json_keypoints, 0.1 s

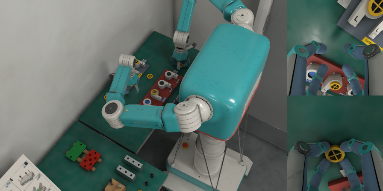R 313 -218 812, 0 1 -100, -26 97 1, 28, tips 0 -21 122, 21 0 122, 0 21 122, -21 0 122. L 440 83 878, 0 -1 -100, 96 -27 0, 40, tips 0 27 123, 27 0 123, 0 -27 123, -27 0 123. Base. Camera -232 948 2415, 32 -46 -83, -86 -50 -6
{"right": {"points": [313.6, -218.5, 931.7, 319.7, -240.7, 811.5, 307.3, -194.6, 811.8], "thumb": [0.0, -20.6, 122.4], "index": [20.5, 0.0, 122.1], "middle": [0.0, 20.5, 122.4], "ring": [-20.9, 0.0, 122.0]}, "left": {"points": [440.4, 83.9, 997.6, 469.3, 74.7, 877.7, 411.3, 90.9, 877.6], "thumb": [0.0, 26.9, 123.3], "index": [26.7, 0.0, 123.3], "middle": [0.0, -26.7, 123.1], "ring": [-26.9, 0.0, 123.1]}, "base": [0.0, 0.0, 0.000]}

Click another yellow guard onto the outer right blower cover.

{"right": {"points": [314.6, -214.6, 936.4, 318.8, -229.6, 816.2, 310.3, -197.8, 816.5], "thumb": [0.0, -19.0, 122.1], "index": [18.5, 0.0, 121.2], "middle": [0.0, 17.9, 121.3], "ring": [-17.8, 0.0, 121.6]}, "left": {"points": [491.3, 114.5, 994.1, 521.5, 115.2, 874.2, 461.3, 111.6, 874.1], "thumb": [0.0, 27.0, 123.3], "index": [26.9, 0.0, 122.7], "middle": [0.0, -26.9, 123.1], "ring": [-27.0, 0.0, 123.1]}}
